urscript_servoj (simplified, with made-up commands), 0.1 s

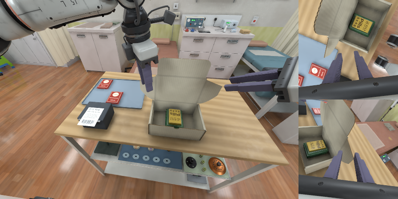R joints 48 61 -23 115 -91 70 -25, 529 -213 1040, 56 58 -59, 81 -51 27, 34. L joints 112 29 -89 95 -76 91 11, 484 88 1028, 17 -9 -98, -82 -57 -9, 34. Torso joints 294. Base. Head 11 43. Camera 151 15 1268, 72 14 -68, 19 -98 0
right: servoj([0.8350, 1.0693, -0.3929, 2.0004, -1.5964, 1.2148, -0.4363])
right: rq_move(187)
left: servoj([1.9605, 0.5094, -1.5619, 1.6498, -1.3325, 1.5904, 0.1872])
left: rq_move(187)
set_torso([0.294])
set_base([0.000, 0.000, 0.0000])
set_head([0.1886, 0.7505])

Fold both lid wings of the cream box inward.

right: servoj([1.0771, 0.9559, -0.5518, 1.8747, -1.6155, 1.4262, -0.4776])
left: servoj([1.9553, 0.4827, -1.5501, 1.5374, -1.3075, 1.6556, -0.0410])
set_base([0.000, 0.000, -0.0001])
set_head([0.1867, 0.7506])
